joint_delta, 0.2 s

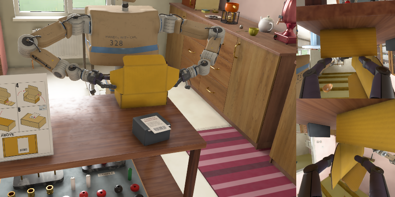R joints 68 63 -105 122 26 -2 -31, 444 -136 912, 61 79 -7, -79 61 -2, 49, tips 0 -35 146, 0 31 147. L joints 88 53 -109 98 -9 40 -26, 412 116 884, 0 -94 -33, 100 -1 1, 70, tips 0 43 147, 0 -44 147. Torso joints 391. Base. Camera 1732 -436 1497, -84 30 -44, 31 95 6

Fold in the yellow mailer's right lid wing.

R481491498540515465463486t500504500i500500500 L495496494498496489494506t500503500i500497500 B500500500
